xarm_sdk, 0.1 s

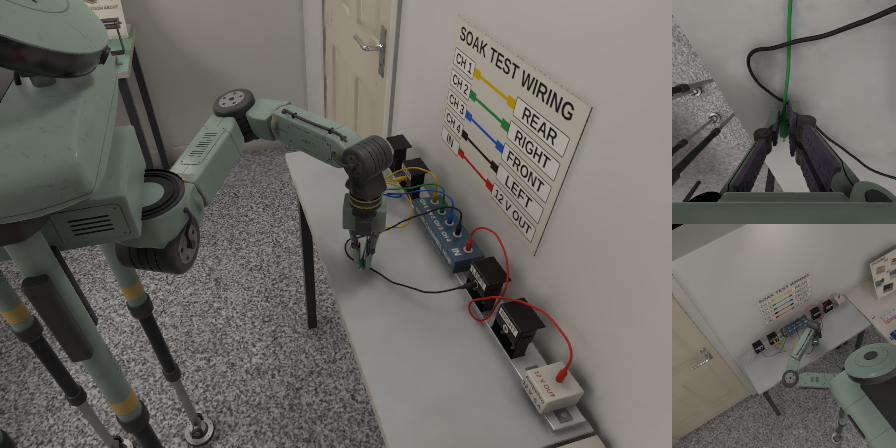R 609 10 44, 0 0 -100, 93 -37 0, 10. Base. Camera 375 -657 756, 19 73 -66, 97 -26 -1
arm.set_servo_cartesian([608.7, 10.0, 44.0, 179.9, 0.1, 68.5])
arm.set_gripper_position(72)
base.move(0.0, 0.0, 0.0)

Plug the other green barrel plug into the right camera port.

arm.set_servo_cartesian([616.3, -15.8, 70.2, 180.2, 0.2, 73.9])
arm.set_gripper_position(3)
